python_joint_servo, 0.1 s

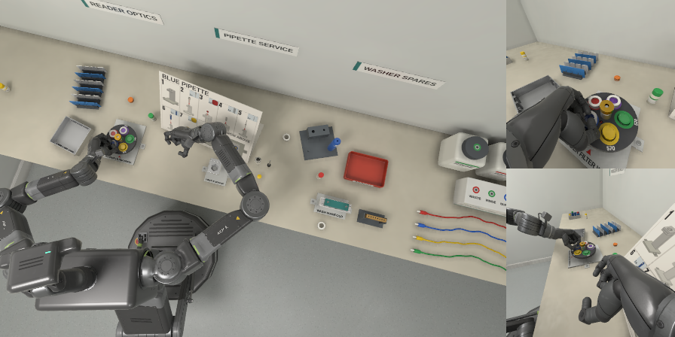R joints 81 57 -80 89 132 -63 -14, 457 -177 144, -48 46 -75, 69 72 0, 29, tips 16 16 107, 16 77 107, 6 43 74, -10 40 66, -22 39 60. L joints 60 41 -75 118 17 -80 121, 512 102 54, 33 -44 -84, -82 -57 -3, 1, tips 19 -35 103, 19 -59 105, 7 -43 74, -10 -40 66, -21 -39 60. Torso joints 253. Base. Camera 150 -481 1357, 18 -1 -98, -2 -100 0
right.servo_j([1.410, 1.001, -1.397, 1.554, 2.303, -1.096, -0.244])
right.gripper.move(0.029)
right.move_thumb(0.016, 0.016, 0.107)
right.move_index(0.016, 0.077, 0.107)
right.move_middle(0.006, 0.043, 0.074)
right.move_ring(-0.010, 0.040, 0.066)
right.move_little(-0.022, 0.039, 0.060)
left.servo_j([1.056, 0.712, -1.309, 2.061, 0.298, -1.393, 2.115])
left.gripper.move(0.001)
left.move_thumb(0.019, -0.035, 0.103)
left.move_index(0.019, -0.059, 0.105)
left.move_middle(0.007, -0.043, 0.074)
left.move_ring(-0.010, -0.040, 0.066)
left.move_little(-0.021, -0.039, 0.060)
torso.move(0.253)
base.move(0.000, 0.000, 0.000)

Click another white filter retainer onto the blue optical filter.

right.servo_j([1.414, 0.998, -1.397, 1.550, 2.303, -1.099, -0.243])
right.move_index(0.016, 0.077, 0.108)
right.move_little(-0.021, 0.039, 0.060)
left.servo_j([1.038, 0.703, -1.324, 2.034, 0.289, -1.380, 2.119])
left.gripper.move(0.016)
left.move_thumb(0.016, -0.026, 0.109)
left.move_index(0.017, -0.068, 0.111)
left.move_middle(0.006, -0.043, 0.074)
torso.move(0.252)
